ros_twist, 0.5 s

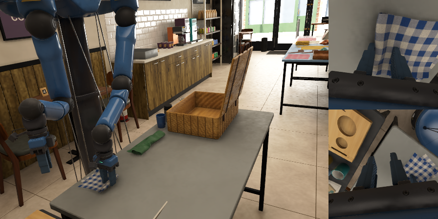R 316 -396 967, 13 -5 -99, -85 50 -14, 29. L 365 -185 814, -2 -1 -100, -96 -29 2, 33. Base. Camera 1214 -612 1451, -69 64 -34, 69 72 -7

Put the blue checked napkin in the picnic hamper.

right_twist: {linear: {x: 0.000, y: 0.000, z: 0.000}, angular: {x: 0.00, y: 0.00, z: 0.00}}
right_gripper: {position: 0.029}
left_twist: {linear: {x: -0.012, y: -0.004, z: 0.001}, angular: {x: -0.01, y: 0.01, z: 0.00}}
left_gripper: {position: 0.023}
cmd_vel: {linear: {x: 0.000, y: 0.000}, angular: {z: 0.000}}
